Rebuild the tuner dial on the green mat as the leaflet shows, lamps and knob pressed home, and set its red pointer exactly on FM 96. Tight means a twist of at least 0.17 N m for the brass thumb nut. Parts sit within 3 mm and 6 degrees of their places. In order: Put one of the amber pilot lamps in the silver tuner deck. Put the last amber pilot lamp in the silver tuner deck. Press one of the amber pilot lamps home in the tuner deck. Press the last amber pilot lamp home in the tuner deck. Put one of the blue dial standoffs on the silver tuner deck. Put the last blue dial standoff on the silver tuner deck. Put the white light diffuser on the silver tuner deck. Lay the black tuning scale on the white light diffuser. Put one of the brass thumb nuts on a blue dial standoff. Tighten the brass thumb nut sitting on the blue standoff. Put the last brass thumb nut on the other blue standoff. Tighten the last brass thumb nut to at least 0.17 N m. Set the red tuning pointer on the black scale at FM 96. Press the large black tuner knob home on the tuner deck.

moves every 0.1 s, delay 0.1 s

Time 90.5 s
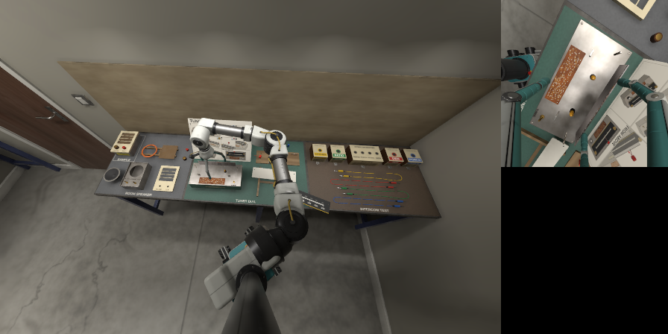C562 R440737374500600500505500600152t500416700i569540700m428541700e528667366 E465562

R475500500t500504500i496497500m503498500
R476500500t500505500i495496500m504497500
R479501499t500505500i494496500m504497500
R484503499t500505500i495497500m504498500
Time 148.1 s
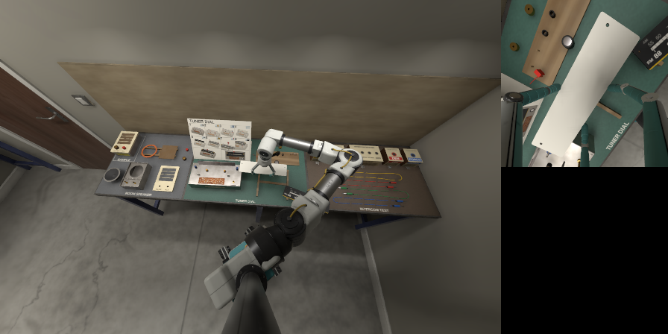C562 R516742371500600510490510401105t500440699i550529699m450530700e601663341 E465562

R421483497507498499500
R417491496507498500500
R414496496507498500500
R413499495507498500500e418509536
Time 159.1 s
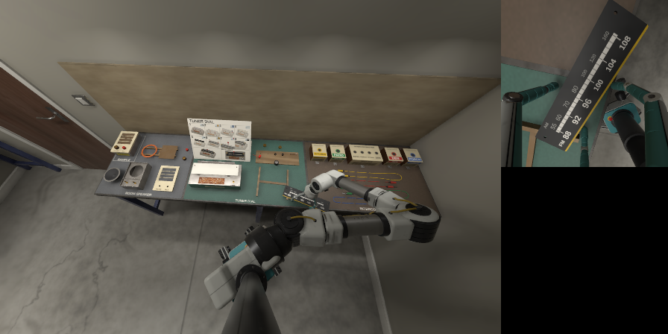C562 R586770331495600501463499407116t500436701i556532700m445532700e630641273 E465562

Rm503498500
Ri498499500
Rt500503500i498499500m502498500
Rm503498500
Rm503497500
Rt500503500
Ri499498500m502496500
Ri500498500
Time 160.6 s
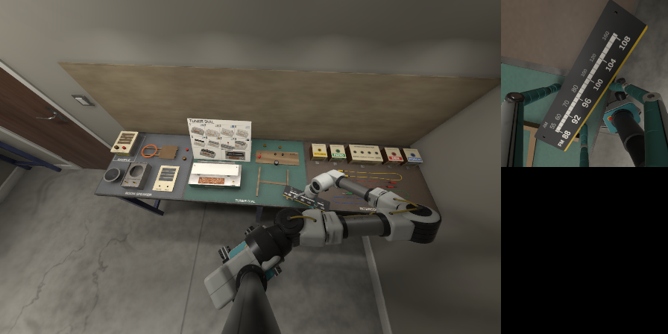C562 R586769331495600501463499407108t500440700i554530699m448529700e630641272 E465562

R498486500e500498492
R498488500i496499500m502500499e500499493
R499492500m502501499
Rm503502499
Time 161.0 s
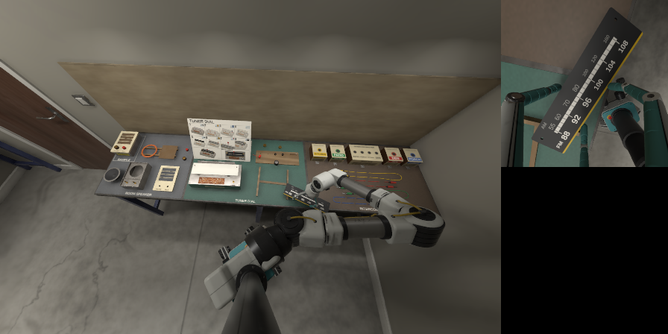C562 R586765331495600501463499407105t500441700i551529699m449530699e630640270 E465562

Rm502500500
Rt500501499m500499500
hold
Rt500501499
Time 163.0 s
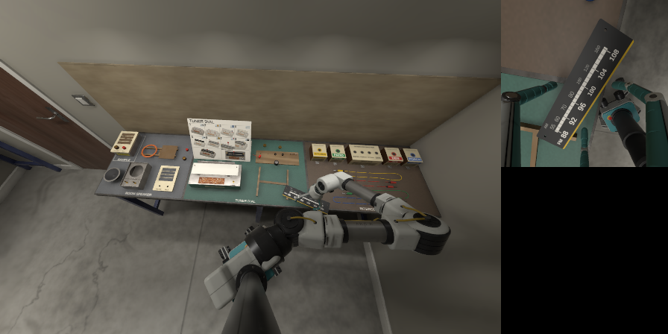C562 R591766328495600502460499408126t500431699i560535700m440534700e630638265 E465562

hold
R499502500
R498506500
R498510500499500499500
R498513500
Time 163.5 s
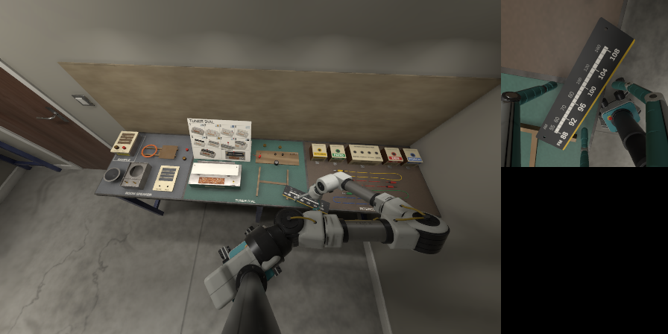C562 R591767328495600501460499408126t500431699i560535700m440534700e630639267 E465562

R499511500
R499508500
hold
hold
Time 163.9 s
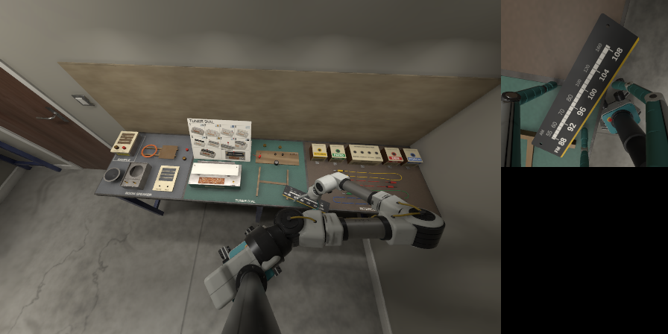C562 R591771328496600501460499408126t500431699i560535700m440534700e630640269 E465562

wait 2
Rt500507501i494496501m506496501
hold
Rt500507501i494496501m506497501
Rt500505500i497498500m503498500
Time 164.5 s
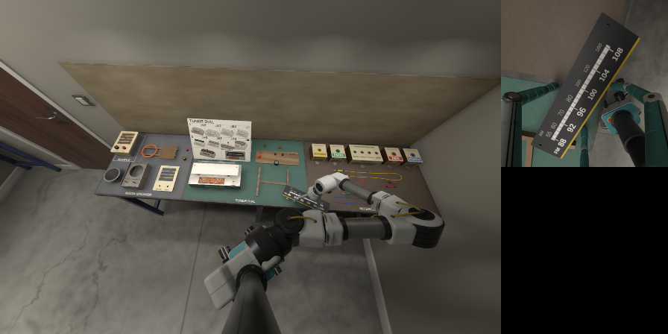C562 R591771328496600501460499408114t500437700i555531700m445531700e630640269 E465562

Rt500504500
Rt500504499i498499499m502499499
Rt500504499
Rt500505500
Rt500507500i497497500m503497500
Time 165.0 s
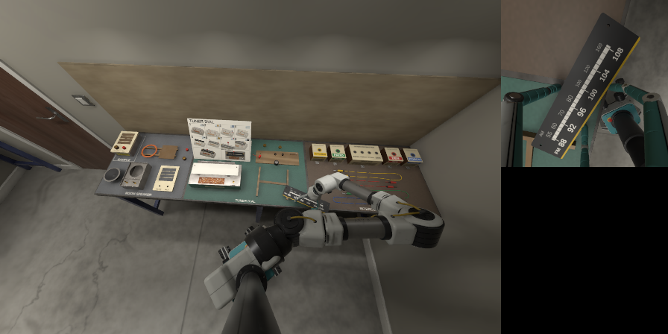C562 R591771328496600501460499408108t500441700i553531700m447532700e630640269 E465562

Rt500507500i496496500m504496500
Rt500507500i495494500m504494500
Ri496493500m504493500
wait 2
R498497499
R498496499
R498493499e500502495
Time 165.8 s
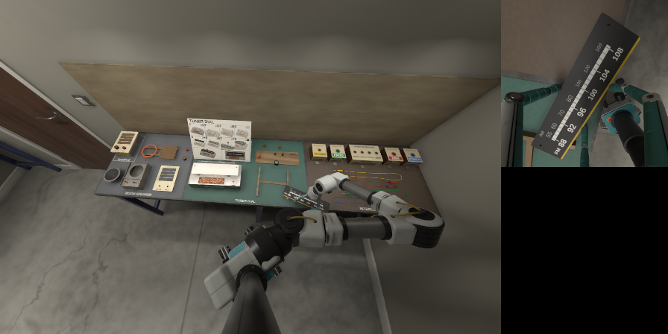C562 R591770328496600501460499408106t500441700i552530700m448530700e630640269 E465562

R499491500
R499488500
R499486499
R498487499
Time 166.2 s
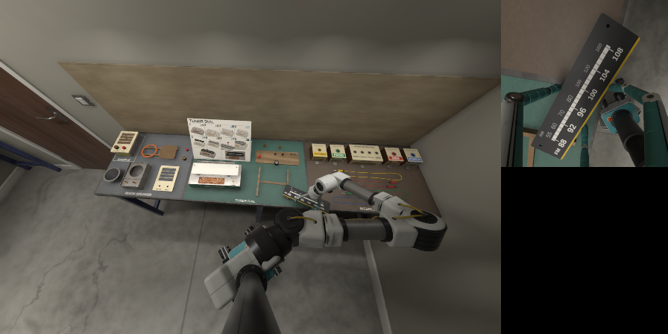C562 R591767328496600501460499408106t500441700i552530700m448530700e630639267 E465562

R498490500
hold
hold
hold
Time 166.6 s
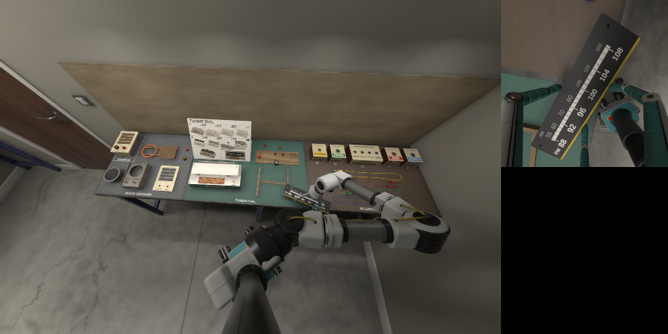C562 R591765328495600501460499408106t500441700i552530700m448530700e630638266 E465562

R499498500
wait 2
R499496500
R498492500
R496486501
R492480505
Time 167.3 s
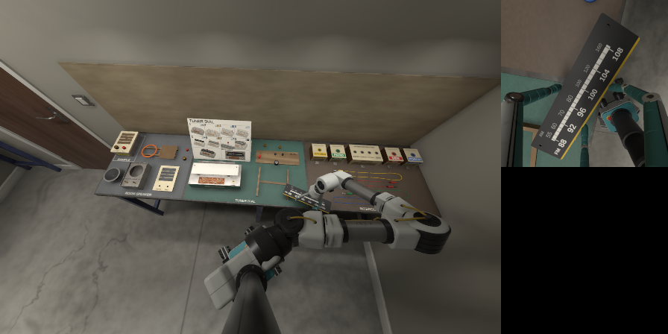C562 R591764328496600501460499408106t500441700i552530700m448530700e629637265 E465562

R482475514501499500500e501499505
R471471525502498500500e502503518
R458470536503496499500e503509535
R448470545503495499500e502513552
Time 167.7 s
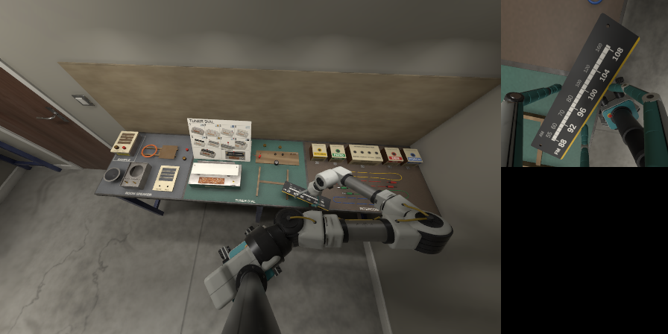C562 R585757333496600502461500408106t500441700i552530700m448530700e629637270 E465562

R442471550503495499500e499517564
R439471553503495499500e495520571
R437472552503495499500e492523572
R435474550504494499500e486524574
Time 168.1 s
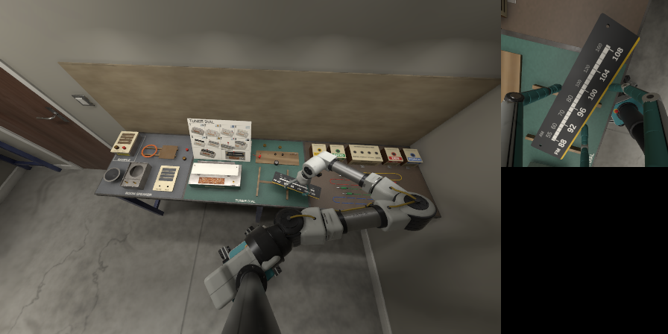C562 R568748349497600505466503406106t500441700i552530700m448530700e629643290 E465562

R431478545504494499500e480527576
R427483540504494499500e472528578
R422489533504495499500
R419494527504495499500
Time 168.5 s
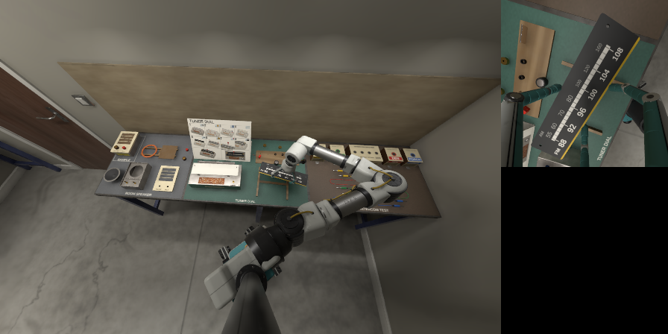C562 R547741363498600508472507404106t500441700i552530700m448530700e621652315 E465562

R416497524504495499500
R415498522504495499500
R415498521504495499500e436526567
R416499520504494499500
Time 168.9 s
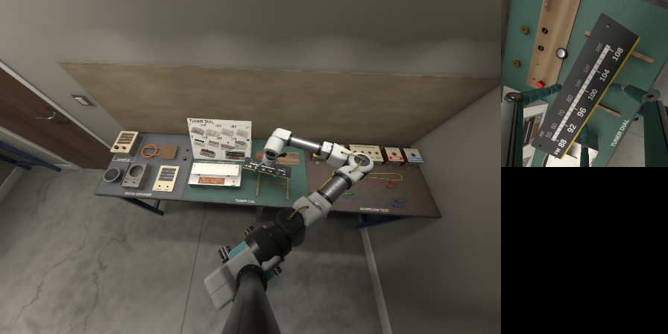C562 R524740371498599511477510403106t500441700i552530700m448530700e608660334 E465562

R416498516504494498500
R416498510504494498500
R415498502504495498500
R415498494504495499500
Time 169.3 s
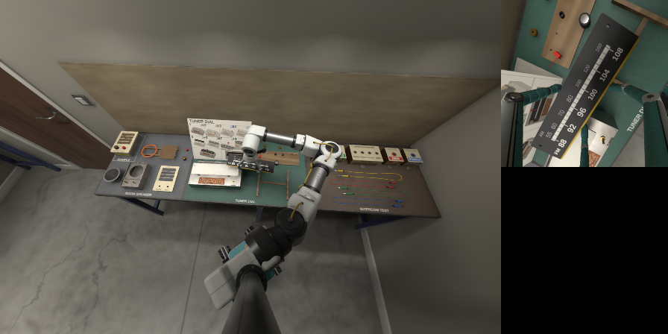C563 R495741377500599515484515402106t500441700i552530700m448530700e579669356 E465562

R415498488504495499500
R416499485504495499500
R417499484504494499500e420505517
R420499483503495499500
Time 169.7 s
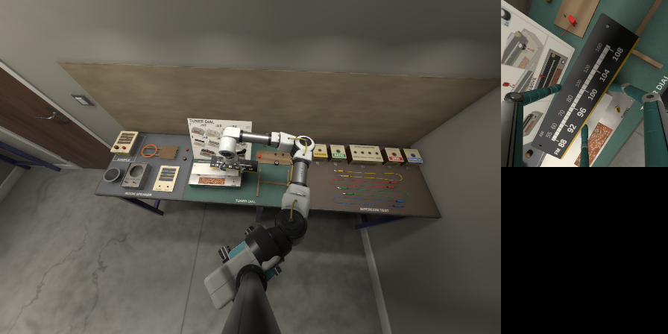C563 R468741374501598519490518402106t500441700i552530700m448530700e553672364 E465562

R431500485503495499500
R446503487
R465505492502498500500
R481507495
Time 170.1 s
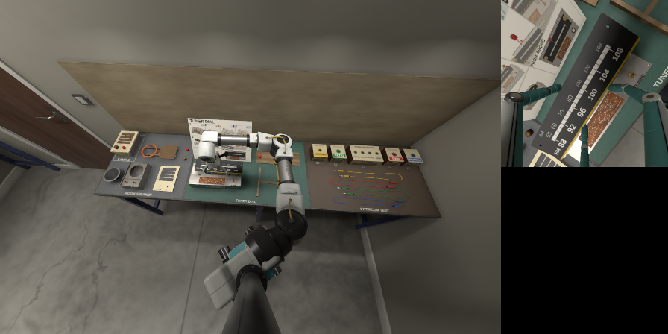C562 R448742370501598521495521402106t500441700i552530700m448530700e534673365 E465562

R492507497501499500500
R497505498
R499503499
hold
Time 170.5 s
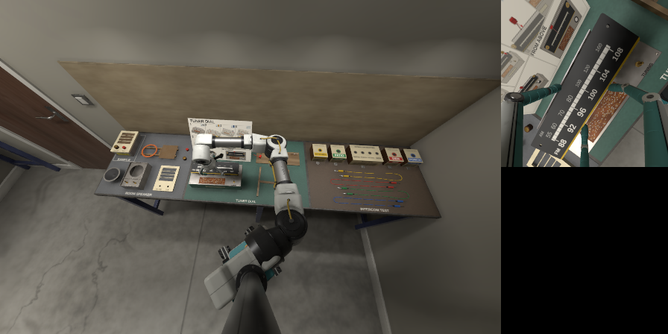C562 R445744370501598522496522403106t500441700i552530700m448530700e532674365 E465562

hold
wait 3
R500499498
R501499497
hold
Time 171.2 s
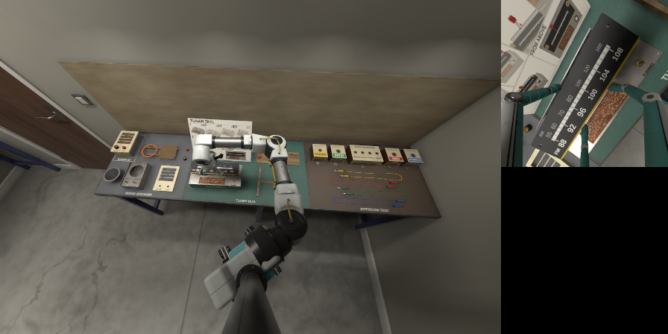C562 R445744370501598522496522403106t500441700i552530699m448530700e532674365 E465562

hold
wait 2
R500500498
R500501498501501499500
R500502498
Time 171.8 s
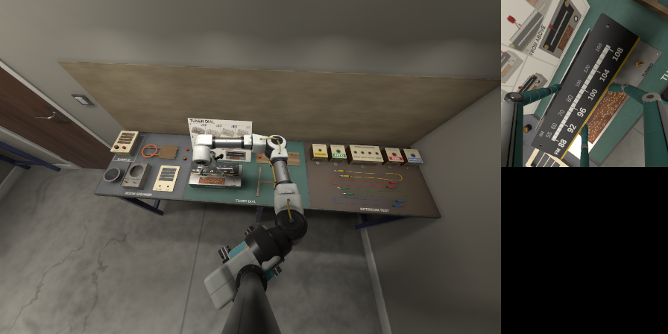C562 R445745370501598522496522403106t500441700i552530699m448530700e532674365 E465562

hold
R500501499
R500500499
hold
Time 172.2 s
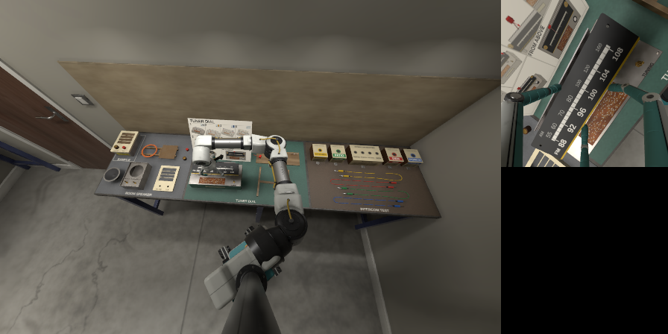C562 R445745370502597523495523403106t500442700i552530699m448530700e532675365 E465562

hold
hold
R499500499
R499500500
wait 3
R500499499500501499500
R500499500
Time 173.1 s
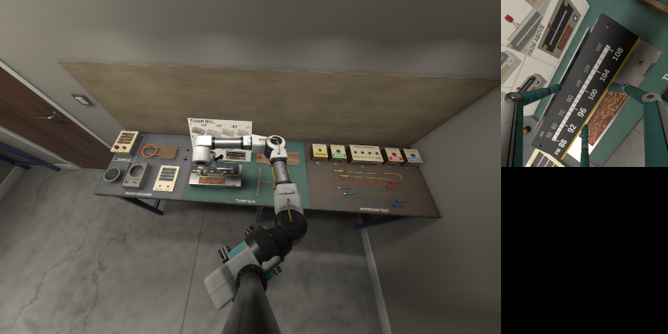C562 R445746370502597522495522403106t500442700i552530699m449531700e531675365 E465562

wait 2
R500499500500500500500t500504500m502495500
Rt500506500
Rt500507500
hold
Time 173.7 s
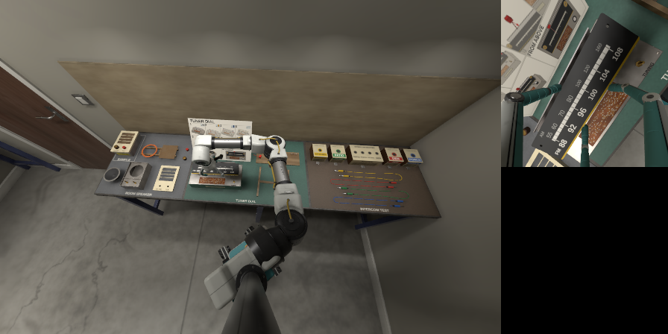C562 R445746370503598522495522403106t500442700i552530699m449531699e531675365 E465562

Rm503495500
Ri497495500
Rt500493500i506504500m494504500
hold
Ri506503500m493503500
Ri507503499m493503499
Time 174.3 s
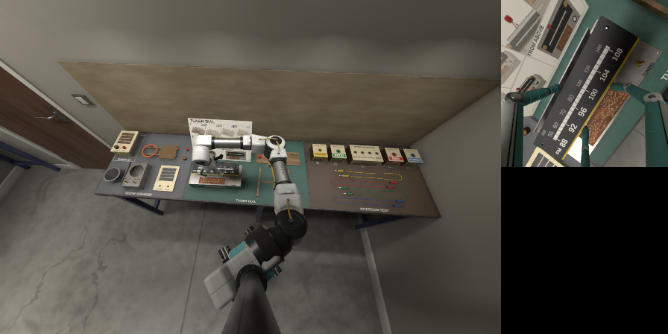C562 R445746370503598522495522403115t500442700i557534700m443535700e531675366 E465562

R500500500t500493500i505502500m495502500
hold
hold
Ri499500500m501500500
hold
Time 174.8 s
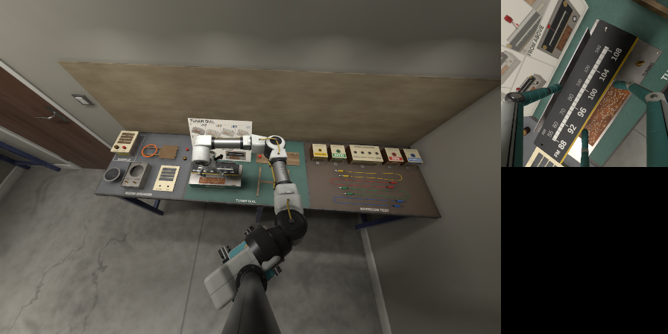C562 R445746370503597522495522403122t500441700i561536699m439537699e531675366 E465562

hold
R500496500
R500492500
R499484500
R497478497t500494499m500499500
R489476492498500500500t500497500i501500500
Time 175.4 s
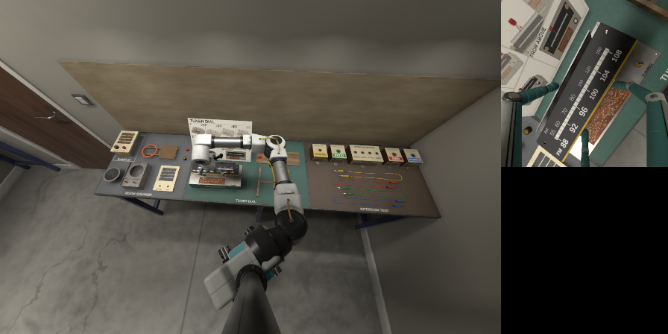C562 R445742370503598522495522403127t500434700i561536699m439537699e531673365 E465562

R479479486496500500500t500499500m499499500
R463487478494500501500
R449494470492499501500
R438500464490499501500
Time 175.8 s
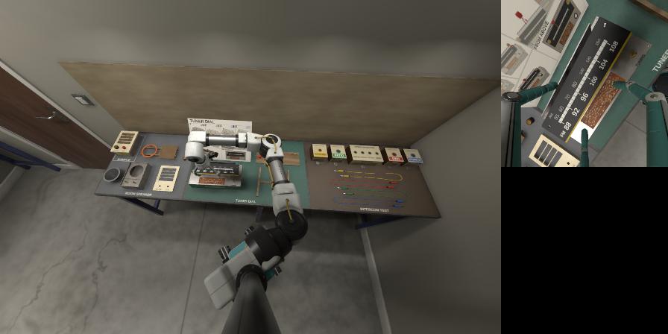C562 R435738364502599516495516401128t500433700i562536699m438536699e521672364 E465562

R433504461488499501500
R436506462489500502500
R445507466490500502500
R460507474493500502500
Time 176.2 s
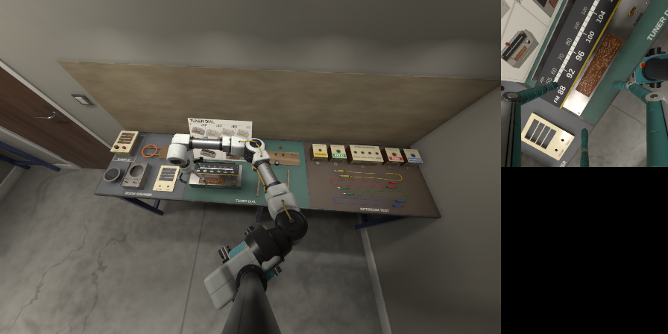C562 R416740352501600504495504400128t500433700i562536699m438536699e503675359 E465562

R474506483
R486505491498500501500
R494503496499500501500
hold
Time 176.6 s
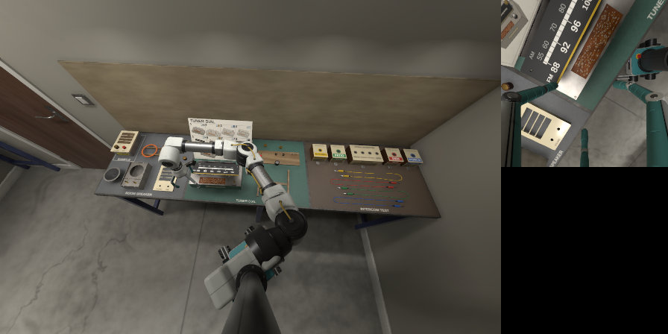C562 R410742348500600500495500400128t500433700i562536699m438536699e498676356 E465562

R499500498
hold
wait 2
R500502498
R500504498
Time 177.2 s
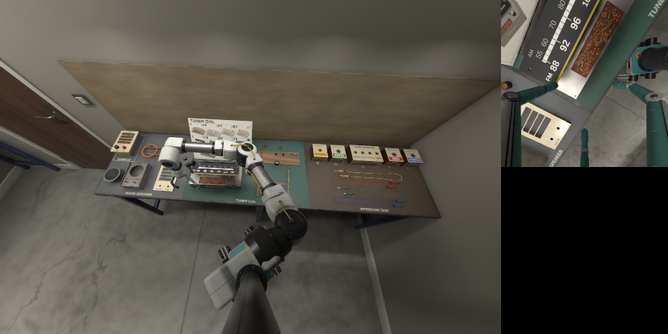C562 R409742348500600500495500400128t500433700i562536699m438536699e498677356 E465562

R500505498
R499505499
R499503500
hold
